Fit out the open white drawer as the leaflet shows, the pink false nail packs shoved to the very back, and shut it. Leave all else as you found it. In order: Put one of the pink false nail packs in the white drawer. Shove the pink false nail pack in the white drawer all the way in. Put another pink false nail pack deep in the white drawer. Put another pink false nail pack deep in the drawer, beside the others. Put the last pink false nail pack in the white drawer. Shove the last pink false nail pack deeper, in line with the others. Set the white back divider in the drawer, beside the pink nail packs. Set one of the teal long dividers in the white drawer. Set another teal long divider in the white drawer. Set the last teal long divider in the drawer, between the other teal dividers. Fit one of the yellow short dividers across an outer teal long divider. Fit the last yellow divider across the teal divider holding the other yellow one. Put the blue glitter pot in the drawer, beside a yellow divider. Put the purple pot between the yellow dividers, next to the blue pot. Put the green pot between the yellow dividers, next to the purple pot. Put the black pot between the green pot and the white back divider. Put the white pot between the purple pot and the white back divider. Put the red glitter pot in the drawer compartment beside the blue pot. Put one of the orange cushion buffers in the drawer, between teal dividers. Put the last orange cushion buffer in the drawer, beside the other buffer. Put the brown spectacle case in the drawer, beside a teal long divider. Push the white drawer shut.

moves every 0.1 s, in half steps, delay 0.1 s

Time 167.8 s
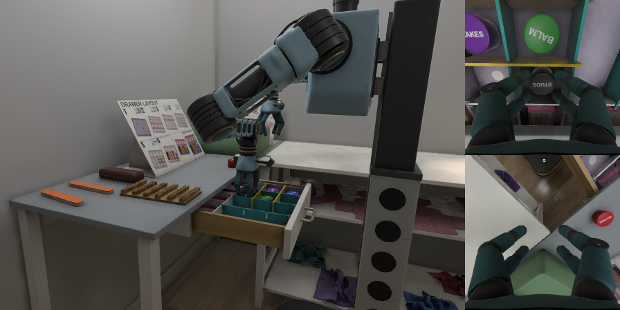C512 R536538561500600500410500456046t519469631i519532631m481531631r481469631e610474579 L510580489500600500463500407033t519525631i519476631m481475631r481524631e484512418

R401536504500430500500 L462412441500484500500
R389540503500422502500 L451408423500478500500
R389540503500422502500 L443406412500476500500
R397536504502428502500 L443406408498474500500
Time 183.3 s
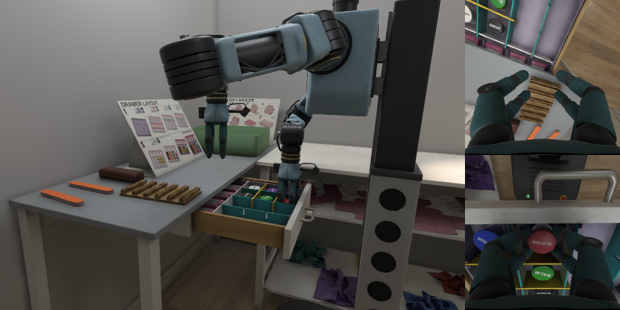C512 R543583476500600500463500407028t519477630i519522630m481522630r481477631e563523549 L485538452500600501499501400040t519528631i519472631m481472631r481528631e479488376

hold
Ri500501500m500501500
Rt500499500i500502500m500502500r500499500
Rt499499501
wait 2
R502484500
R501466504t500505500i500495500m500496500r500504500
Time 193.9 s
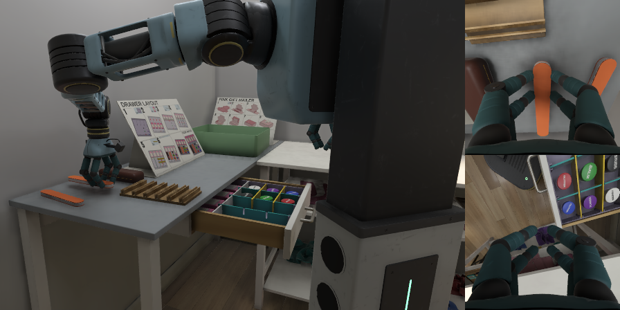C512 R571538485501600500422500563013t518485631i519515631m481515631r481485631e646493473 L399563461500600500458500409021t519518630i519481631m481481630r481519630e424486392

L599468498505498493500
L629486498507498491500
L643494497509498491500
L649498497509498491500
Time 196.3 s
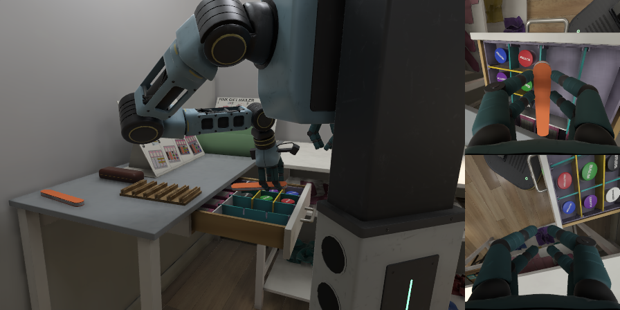C512 R572538485500600500422500563013t518485631i519515631m481515631r481485631e646493473 L529565461526593526471534411021t519518630i519481631m481481630r481519630e444512415

L500518498
hold
L498502498
hold
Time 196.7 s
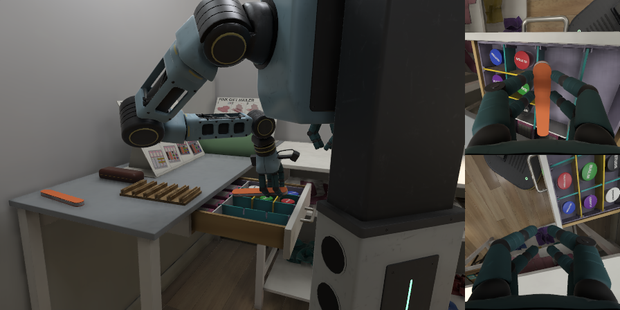C512 R572538485500600500422500563013t518485631i519515631m481515631r481485631e646493473 L529568461527593527471534411021t519518630i519481631m481481630r481519630e445514414

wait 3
L498500498
hold
hold
Lt500493498r500489496
hold
hold
L497516496500502502500
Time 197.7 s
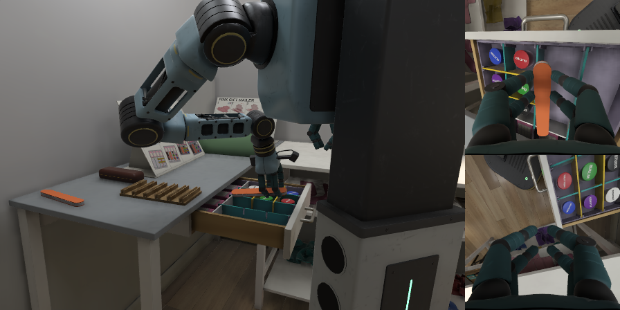C512 R572538485500600500422500563013t518485631i519515631m481515631r481485631e646493473 L529569461527593527471534411021t519518630i519481631m481481630r481519630e445514414

L497534494
L499552494500502502500
L499556496
L499552496
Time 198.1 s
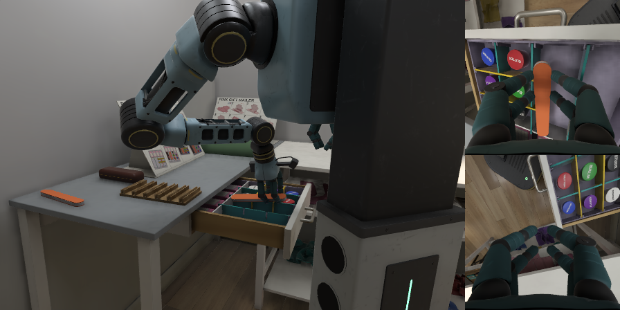C512 R572538485500600500422500563013t518485631i519515631m481515631r481485631e646493473 L528575461526593526469534411021t519518630i519481631m481481630r481519630e445515413

L499540496t500495499i500509497m500509497r500491497
L500524498t500498499i500503499m500503499r500497499
Lt500501500i500499500m500499500r500501500
Lt500503500i500497500m500497500r500503500
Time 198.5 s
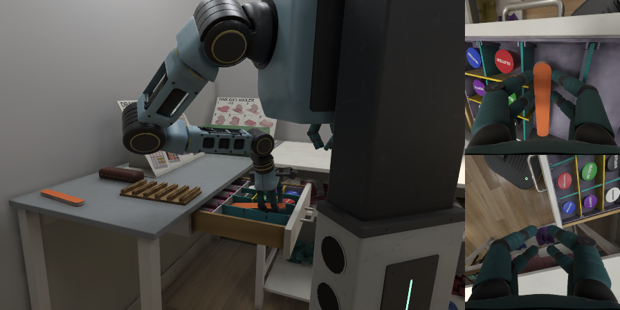C512 R572538485500600500422500563013t518485631i519515631m481515631r481485631e646493473 L528581460526593526469534411022t519519631i519481631m481481630r481519630e447517412

Lt500502500r500502500
hold
Lt500501500
Lm500499500r500501500
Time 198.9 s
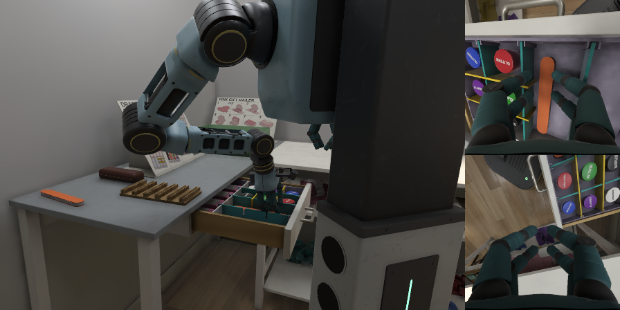C512 R572538485500600500422500563013t518485631i519515631m481515631r481485631e646493473 L528581460526593526469534411027t519521631i519478631m481479630r481522630e447517412

Lt500502500i500499500
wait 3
L500482498
L500460498e489484510
L498430498e484476515
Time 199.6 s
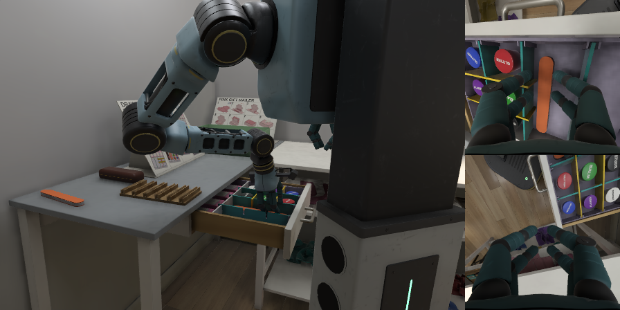C512 R572538485500600500422500563013t518485631i519515631m481515631r481485631e646493473 L528581460526593526469534411030t519523631i519477631m481478631r481522631e447517412

L489412496500502500500t500505500i500495500m500494500r500506500e476468514
L458418490498502502500
L421436484497502505500
L387458479493504507500
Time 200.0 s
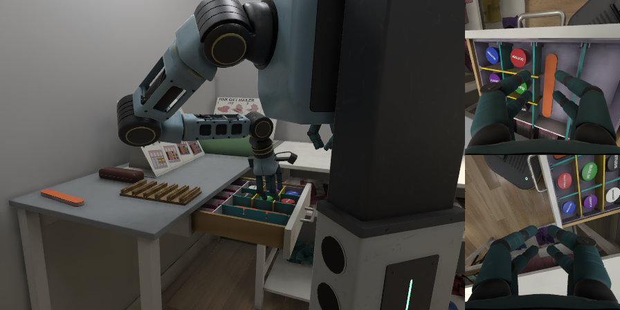C512 R572538485500600500422500563013t518485631i519515631m481515631r481485631e646493473 L526568460526593526469534411036t519526631i519474631m481474631r481526631e443512413

L365472477493504509500
L352480475491504509500
L348482474492504511500
L348482474491504509500
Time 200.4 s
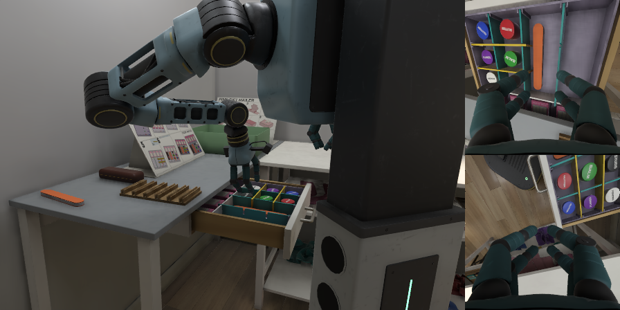C512 R571538485500600500422500563013t518485631i519515631m481515631r481485631e646493473 L505562457523595523465529411040t519528631i519472631m481472631r481528631e431501401

L348482474491504509500
L346482474491504509500
L346482474492504511500
L346482476492504511500
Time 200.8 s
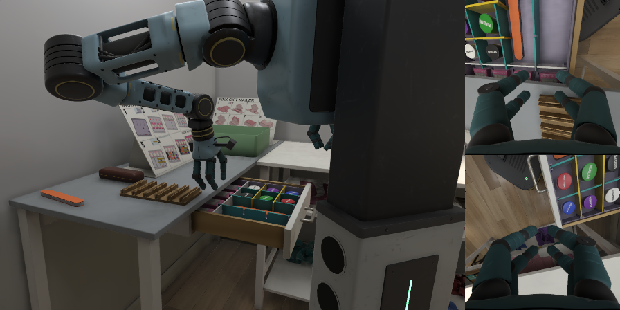C512 R571538485500600500422500563013t518485631i519515631m481515631r481485631e646493473 L480559453518597517462523411040t519528631i519472631m481472631r481528631e424486385

L348482475492504511500
L348482475491504509500
L350482473491504509500
L350482473491504509500
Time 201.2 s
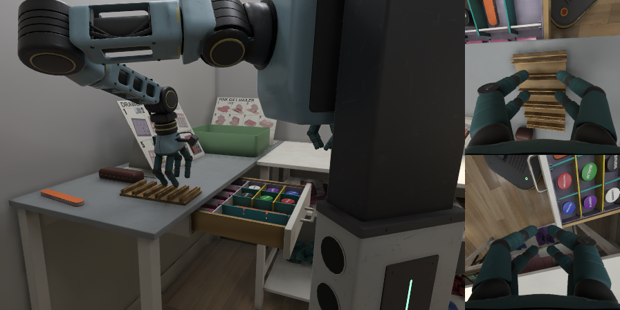C512 R571538485500600500422500563013t518485631i519515631m481515631r481485631e646493473 L454557449513598513458517411040t519528631i519472631m481472631r481528631e423476373

L350482473494504511500
L350482473494504511500
L350482473492506511500
L350482475491506509500
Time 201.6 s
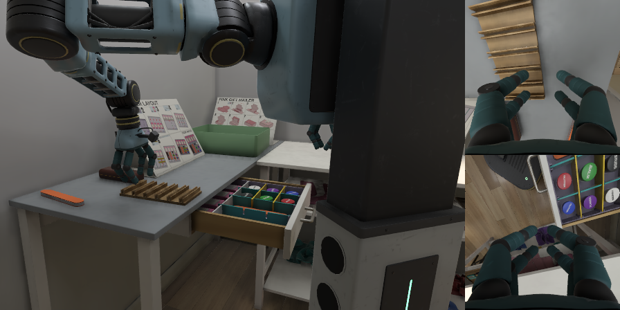C512 R571538485500600500422500563013t518485631i519515631m481515631r481485631e646493473 L428554444508599508456511411040t519528631i519472631m481472631r481528631e424472368

L350484475491504509500
L352484475491504509500
L360488476492504511500
L398506482
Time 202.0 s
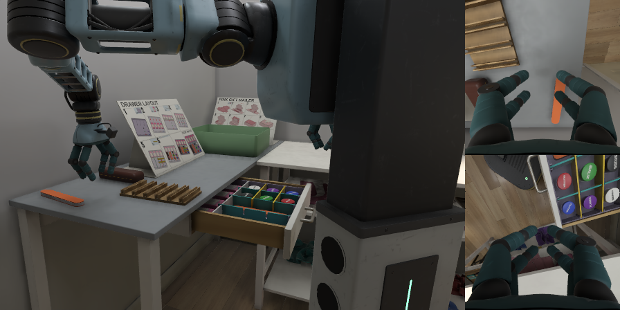C512 R571538485500600500422500563013t518485631i519515631m481515631r481485631e646493473 L402551440504600503453505412040t519528631i519472631m481472631r481528631e424472370

L442526489495502507500
L477528494
L496518499
hold
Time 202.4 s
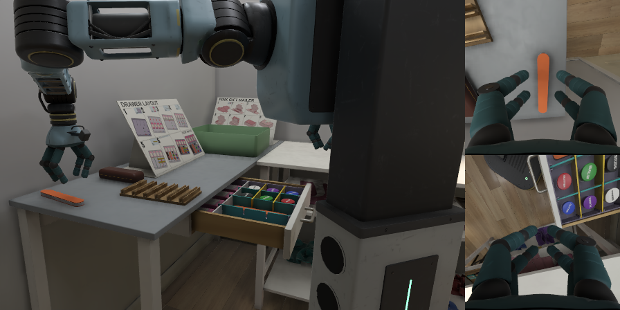C512 R571538485500600500422500563013t518485631i519515631m481515631r481485631e646493473 L388554438501600500451501413040t519528631i519472631m481472631r481528631e423475374

hold
hold
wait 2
L504498499
hold
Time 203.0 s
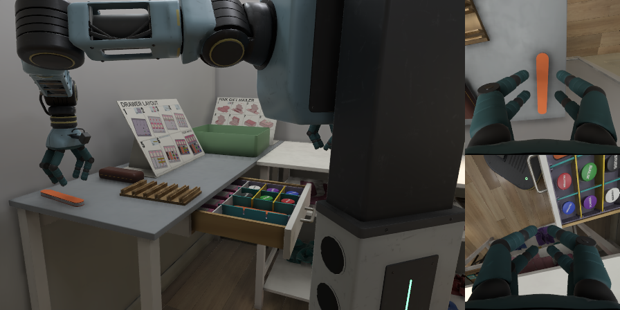C512 R571538485501600500422500563013t518485631i519515631m481515631r481485631e646493473 L388554438500600500451500413040t519528631i519472631m481472631r481528631e423476374

L504498499
L504498499
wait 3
L502508498
L502522498
L504540497
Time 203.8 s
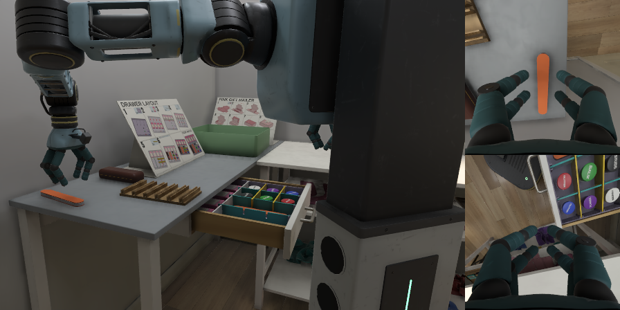C512 R571538485500600500422500563013t518485631i519515631m481515631r481485631e646493473 L389555438500600500451500413040t519528631i519472631m481472631r481528631e423476374

L504552497502498500500t500497500i500503500m500503500r500497500
L502554498i500505500m500504500r500495500
L502550498i500503500m500503500r500497500
L502540498t500498500i500504500m500504500r500496500e499510516
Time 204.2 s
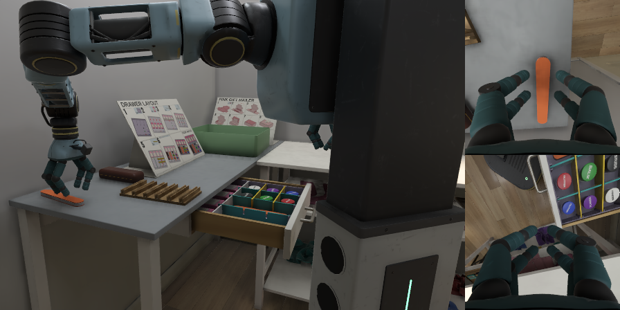C512 R571538485500600500422500563013t518485631i519515631m481515631r481485631e646493473 L389563438500600500452501412036t519526631i519474631m481474631r481527631e423478376

L502530498t500501500i500499500m500499500r500501500
L502516500t500500501m500500501r500500501
hold
hold
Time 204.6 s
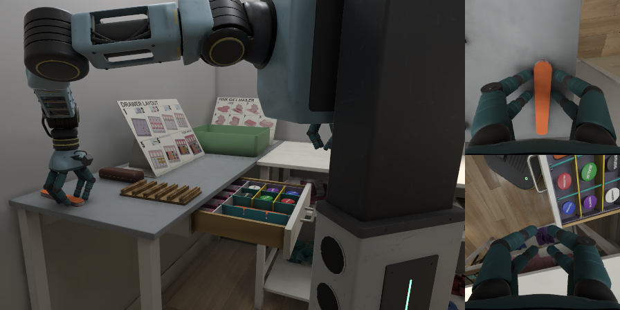C512 R571538485501600500422500563013t518485631i519515631m481515631r481485631e646493473 L389568438501600501452501412033t519525631i519476631m481476631r481524631e423480378

L502500498t500494500i500504500m500505500r500495500
Lm500506500r500494500
Lt500494500m500506500r500494500
Lt500495500i500504501m500505500r500495500
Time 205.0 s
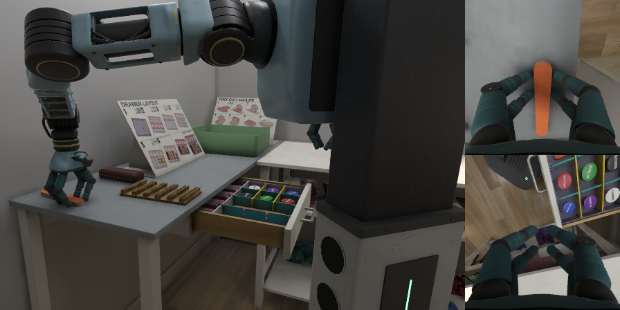C512 R571538485500600500422500563013t518485631i519515631m481515631r481485631e646493473 L389569438500600501452501412029t519522631i519477631m481478631r481522631e423480378

Li500504501m500501500
Lt500498499i500501500m500503499r500497499
Lt500495498i500506498m500509497r500492497
L502500500t500492497i500511496m500514495r500487495
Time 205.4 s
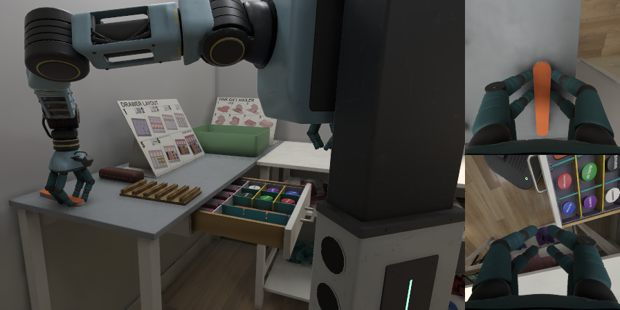C512 R571538485500600500422500563013t518485631i519515631m481515631r481485631e646493473 L389569438500600500452501412024t519519632i519479632m481480632r481520632e423480378

L502496500t500491497i500512495m500515495r500486495
L502482500
L508464499i500512496
L537458504496500501500
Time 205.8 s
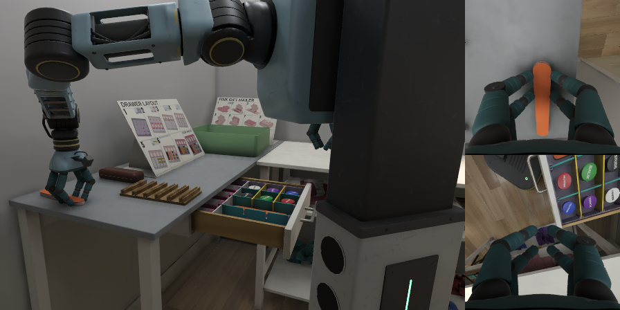C512 R571538485501600500422500563013t518485631i519515631m481515631r481485631e646493473 L389569438500600501452501412021t519518631i519480631m481481631r481518631e423480378

L574460508494500501500
L610470515490498500500
L632478517488498500500
L643484518488496500500
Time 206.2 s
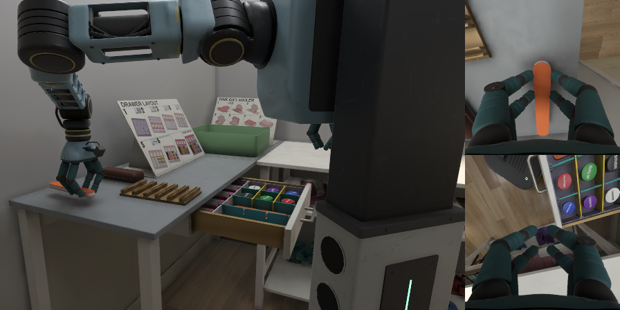C512 R571538485501600500422501563013t518485631i519515631m481515631r481485631e646493473 L398562439500600498452498412021t519518631i519480631m481481631r481518631e423476375

L647486519488498500500
L647486519488498498500
L647486519488498498500
L647486519488496498500
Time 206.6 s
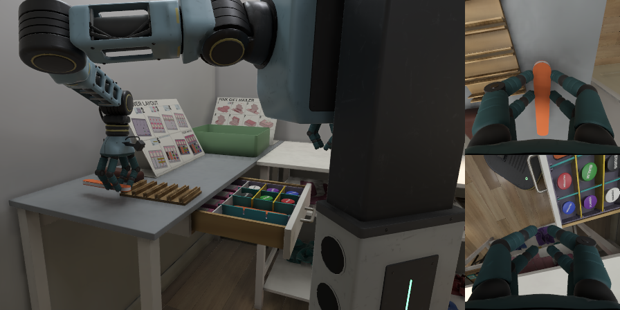C512 R571538485501600500422501563013t518485631i519515631m481515631r481485631e646493473 L422560442499600491453491412021t519518631i519480631m481481631r481518631e423477376

L647486519488496498500e500532561
L647486519486496498500
L647486519486498500500
L647486519486498500500
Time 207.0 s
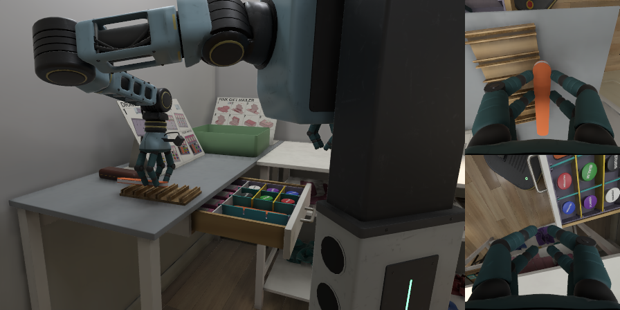C512 R571538485501600500422500563013t518485631i519515631m481515631r481485631e646493473 L446558445500599483455485412021t519518631i519480631m481481631r481518631e423483385

L647486519488498500500
L645486518488498498500
L645486518488498498500
L645488518488498500500e556544611
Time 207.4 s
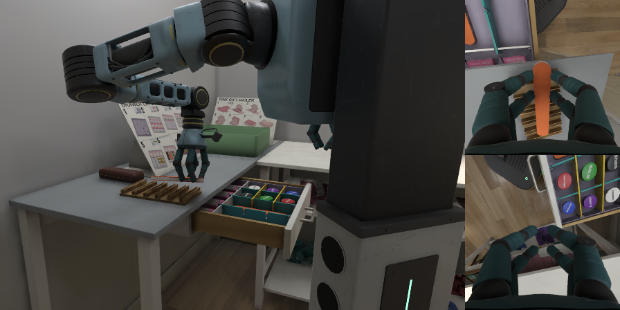C512 R571538485501600500422500563013t518485631i519515631m481515631r481485631e646493473 L471556449500597476457478413021t519518631i519480631m481481631r481518631e427491401

L645488518488496500500e569540613
L645486520488496500500e578536609
L645486518488498500500e586522608
L645486518488498498500e594510605
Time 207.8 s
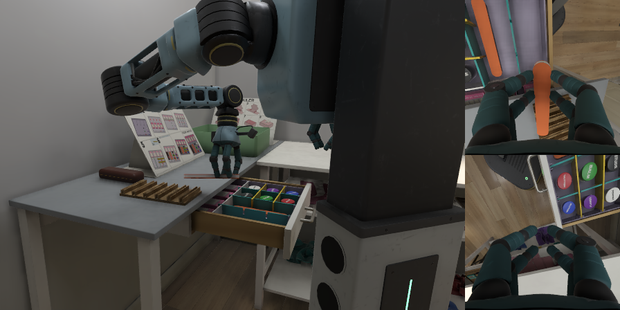C512 R571538485501600500422500563013t518485631i519515631m481515631r481485631e646493473 L495554452500595468458471414021t519518631i519480631m481481631r481518631e437498420

L640490516490498500500e598506594
L622504515492496499500e594512572
L597526513494498499500e583518550
L562558506496498499500
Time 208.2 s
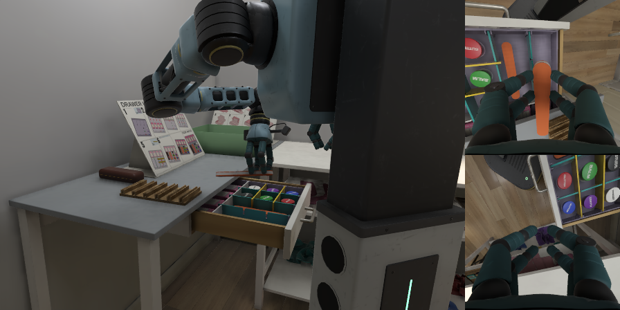C512 R572538485500600500422500563013t518485631i519515631m481515631r481485631e646493473 L519552455499592462459465416021t519518631i519480631m481481631r481518631e454500436

L529580502
L508582499
L498566498
L498540498
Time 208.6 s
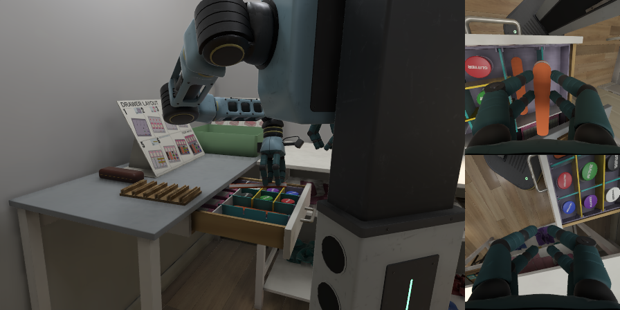C512 R572538485500600500422500563013t518485631i519515631m481515631r481485631e646493473 L527563456500591459460462416021t519518631i519480631m481481631r481518631e462505439

hold
hold
hold
L498500498
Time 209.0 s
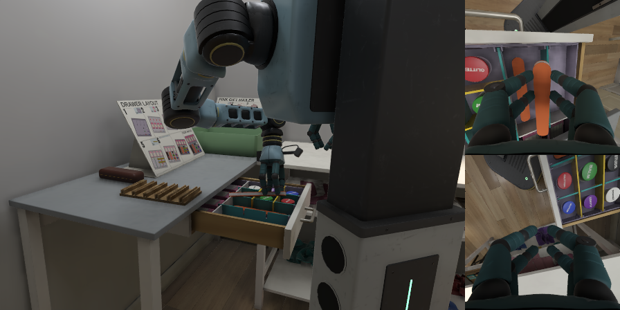C512 R572538485500600500422500563013t518485631i519515631m481515631r481485631e646493472 L527568456500591460460463416021t519518631i519480631m481481631r481518631e463507438

hold
L497508496500502500500
L497524494500504498500
L497542494
L497556494
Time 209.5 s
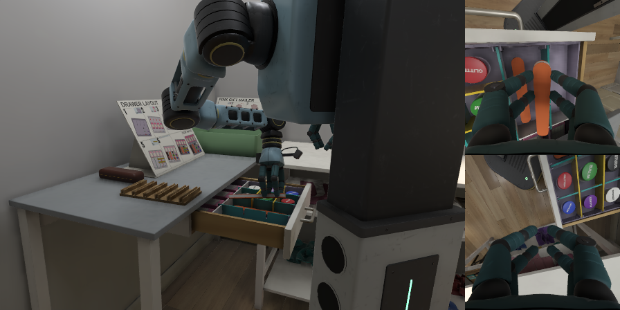C512 R572538485500600500422500563013t518485631i519515631m481515631r481485631e646493473 L527570456500591459459463417021t519518631i519480631m481481631r481518631e463507438

L497556496500502500500
L498548498
L498532498t500496499i500506498m500507498r500493498
Lt500499500i500499500m500499500r500499500
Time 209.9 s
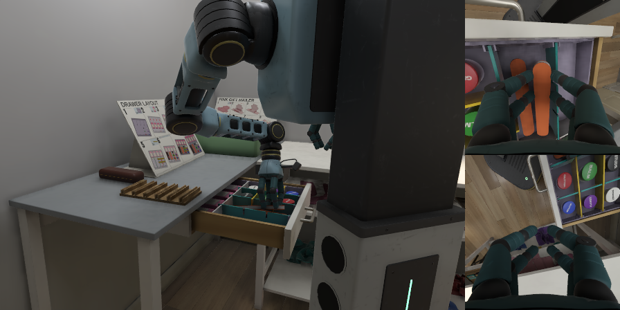C512 R572538485500600500422500563013t518485631i519515631m481515631r481485631e646493473 L526579456500591459458463417021t519518631i519480631m481481631r481518631e465511436

L500506498t500502500i500498500m500498500r500502500
Lt500504500i500497500m500497500r500504500
hold
hold
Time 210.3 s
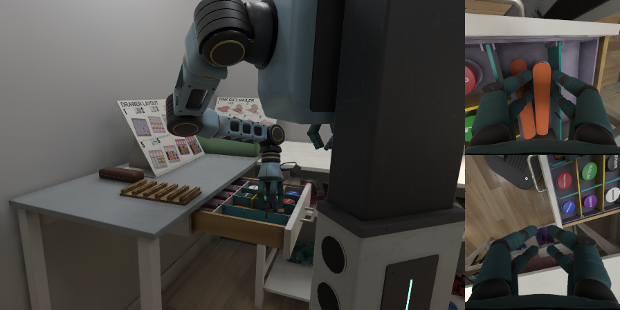C512 R572538485500600500422500563013t518485631i519515631m481515631r481485631e646493473 L526581456500591459458463417027t519521631i519478631m481478631r481521631e466511436

Li500501500m500499500
Lt500501500i500501500
Li500500501
Li500499500
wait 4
L497500496
L495500497
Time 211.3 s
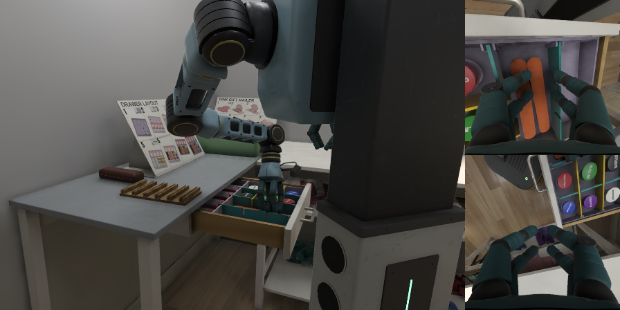C512 R572538485500600500422500563013t518485631i519515631m481515631r481485631e646493473 L526581456500591459458463417030t519523631i519477631m481477631r481523631e466511436

hold
hold
hold
L500484498
L500466498
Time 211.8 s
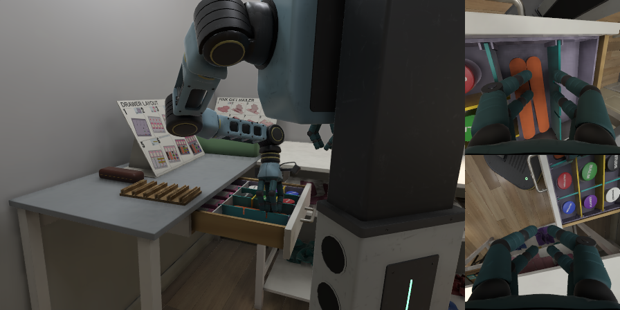C512 R572538485500600500422500563013t518485631i519515631m481515631r481485631e646493473 L526581455500591459458463417030t519523631i519477631m481477631r481523631e465511436

L498436498
L490418500t500506500i500495500m500494500r500506500e475468510
L464418506504500501500t500518500i500483500m500482500r500518500
L435430514506500501500t500519500i500481500m500481500r500520500
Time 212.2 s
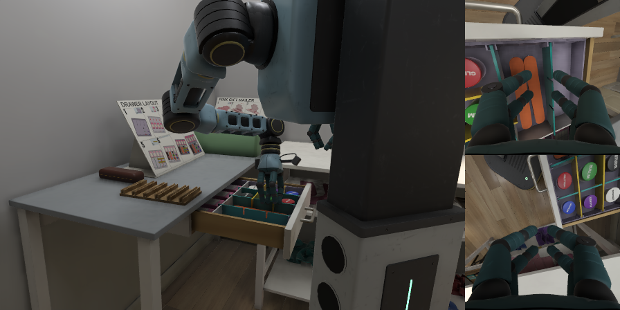C512 R572538485500600500422500563013t518485631i519515631m481515631r481485631e646493473 L526572456500591460458463417032t519524631i519476631m481476631r481523631e463508437

L401450524510498500500
L377462530512498500500
L365472532512498502500
L361472532512498502500
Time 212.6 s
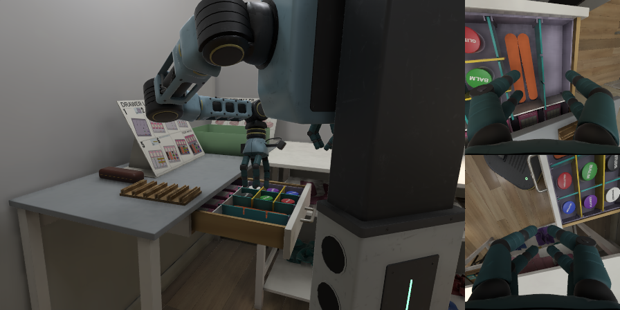C512 R572538485500600500422500563013t518485631i519515631m481515631r481485631e646493472 L515563459500593464458467415066t519542631i519459631m481460632r481541631e451502433

L361474532514498502500
L362474534514500502500
L362474534514500502500e445458446
L362474534514498502500e454460451
